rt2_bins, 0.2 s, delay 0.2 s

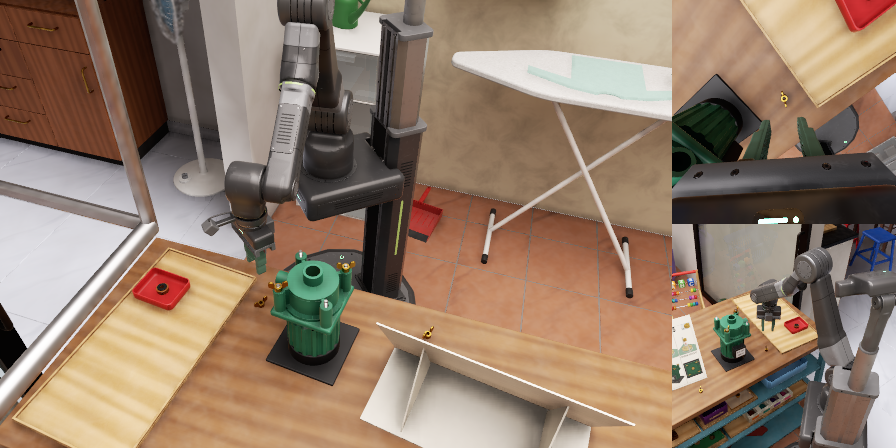R 378 361 150, 0 0 -100, 21 -98 0, 34. Base. Camera 552 1203 1037, -29 -68 -67, -92 38 2

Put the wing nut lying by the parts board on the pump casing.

0 128 128 102 127 129 156 175 128 128 128
